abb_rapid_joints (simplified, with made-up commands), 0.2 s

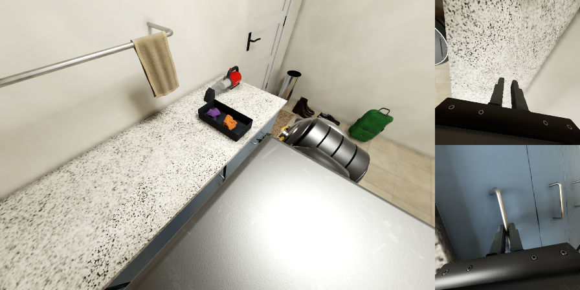R joints 13 60 -119 37 59 -10 29, 321 -735 127, 81 -17 -57, -57 -1 -82, 10. L joints 123 58 -118 142 -62 -15 84, 457 295 517, 47 -17 -87, 88 11 46, 16. Torso joints 806. Base. Head -48 52. Camera 99 -55 908, 41 -46 -79, -74 -67 0
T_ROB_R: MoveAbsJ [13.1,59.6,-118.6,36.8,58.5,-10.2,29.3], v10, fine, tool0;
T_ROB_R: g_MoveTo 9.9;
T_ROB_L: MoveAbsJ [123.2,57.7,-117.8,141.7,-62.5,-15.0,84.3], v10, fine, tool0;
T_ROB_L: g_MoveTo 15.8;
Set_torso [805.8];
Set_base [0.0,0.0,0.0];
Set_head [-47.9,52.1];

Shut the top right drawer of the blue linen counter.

T_ROB_R: MoveAbsJ [12.6,59.5,-118.3,36.6,59.0,-10.2,29.6], v10, fine, tool0;
T_ROB_R: g_MoveTo 31.9;
T_ROB_L: MoveAbsJ [123.2,57.8,-117.8,141.7,-62.5,-14.9,84.3], v10, fine, tool0;
Set_base [0.1,0.0,0.0];
Set_head [-47.7,52.1];
